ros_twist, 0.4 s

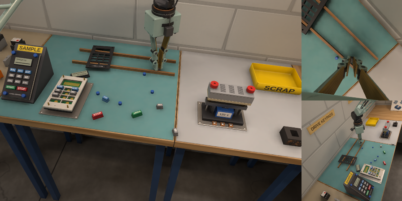R 846 -409 37, 0 0 -100, 59 -81 0, 12. Camera -35 -448 669, 71 5 -70, 13 -99 6

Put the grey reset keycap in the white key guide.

twist: {linear: {x: -0.034, y: 0.014, z: 0.068}, angular: {x: 0.00, y: 0.00, z: 0.00}}
gripper: {position: 0.008}
